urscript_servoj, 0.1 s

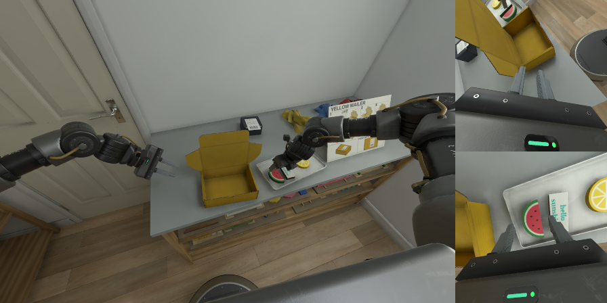R joints 92 49 -122 104 -45 -19 -49, 554 -346 906, 34 5 -94, 16 -99 0, 68. L joints 78 41 -86 99 -49 15 14, 535 112 1018, -1 -71 -71, -70 51 -50, 24. Torso joints 815. Base. Head -11 46. Camera 129 -15 1512, 68 -13 -72, -19 -98 0
servoj([1.6067, 0.8503, -2.1246, 1.8111, -0.7886, -0.3364, -0.8592]) # right
rq_move(98) # right
servoj([1.3670, 0.7167, -1.5037, 1.7314, -0.8639, 0.2689, 0.2497]) # left
rq_move(199) # left
set_torso([0.815])
set_base([0.000, 0.000, 0.0000])
set_head([-0.1948, 0.8067])

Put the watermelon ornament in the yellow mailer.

servoj([1.5799, 0.8409, -2.1254, 1.7946, -0.7677, -0.3473, -0.8693]) # right
servoj([1.3670, 0.7167, -1.5042, 1.7281, -0.8642, 0.2711, 0.2472]) # left
set_base([0.000, 0.000, -0.0004])
